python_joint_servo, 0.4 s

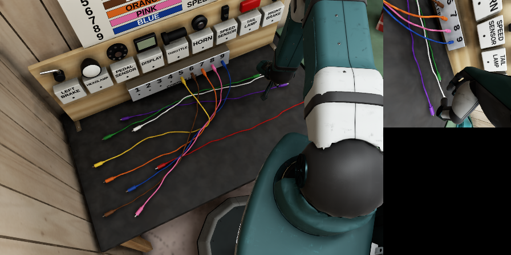R joints 74 77 98 -34 -48, 195 -513 86, -37 -31 -87, 79 -60 -13, 12, tips 17 28 106, 18 66 108, 7 43 74. Torso joints 935. Base. Camera 188 181 990, 21 -39 -90, -92 -39 -4
arm.servo_j([1.286, 1.341, 1.707, -0.588, -0.835])
arm.gripper.move(0.012)
arm.move_thumb(0.017, 0.028, 0.106)
arm.move_index(0.018, 0.066, 0.108)
arm.move_middle(0.007, 0.043, 0.074)
torso.move(0.935)
base.move(0.000, 0.000, 0.000)

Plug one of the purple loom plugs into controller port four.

arm.servo_j([1.402, 1.479, 1.562, -0.673, -0.677])
arm.move_middle(0.007, 0.043, 0.075)
